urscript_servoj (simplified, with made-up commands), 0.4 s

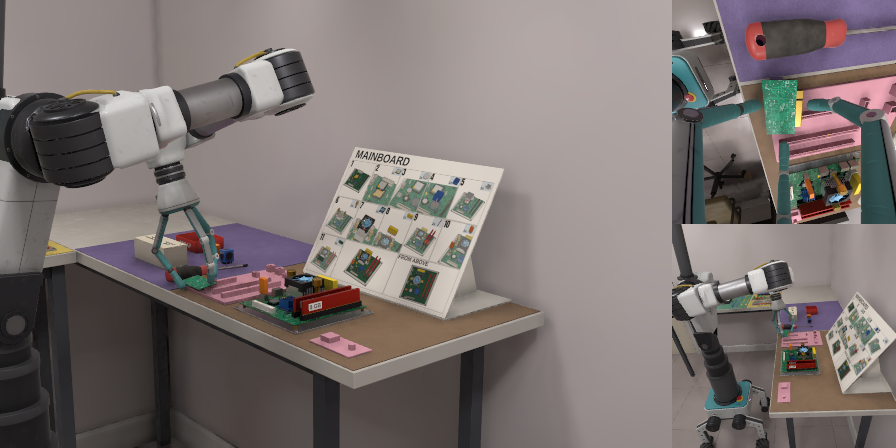R joints 109 6 -109 100 -88 85 -49, 441 51 28, 14 -25 -96, 75 -60 27, 70, tips 0 -41 200, 36 21 200, -36 21 200. Torso joints 271. Base. Camera -540 -1380 510, 67 71 -21, 73 -69 0
servoj([1.8997, 0.0982, -1.9105, 1.7391, -1.5397, 1.4811, -0.8519])
rq_move(153)
set_thumb([0.000, -0.041, 0.200])
set_index([0.036, 0.021, 0.200])
set_middle([-0.036, 0.021, 0.200])
set_torso([0.271])
set_base([0.000, 0.000, 0.0000])

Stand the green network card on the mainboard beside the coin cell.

servoj([1.8938, 0.0966, -1.9150, 1.7375, -1.5457, 1.4765, -0.8501])
rq_move(152)
set_base([0.000, 0.000, 0.0002])
